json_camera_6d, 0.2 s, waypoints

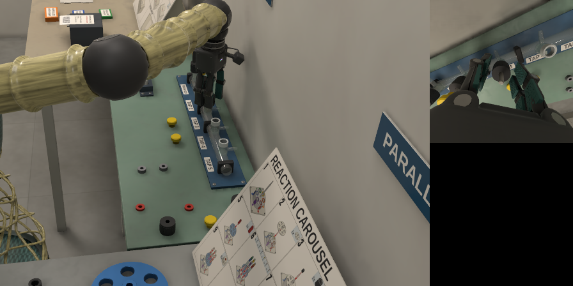R -16 -129 1541, -6 81 58, -46 49 -74, 48. Camera 881, 7 -81 -58
{"arm": {"position": [-0.016, -0.129, 1.541], "rotation": [0.888, 0.310, -0.340, -0.456, 0.492, -0.742], "gripper": 0.048}}

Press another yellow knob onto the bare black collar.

{"arm": {"position": [-0.022, -0.135, 1.540], "rotation": [0.905, 0.291, -0.310, -0.420, 0.504, -0.754], "gripper": 0.048}}
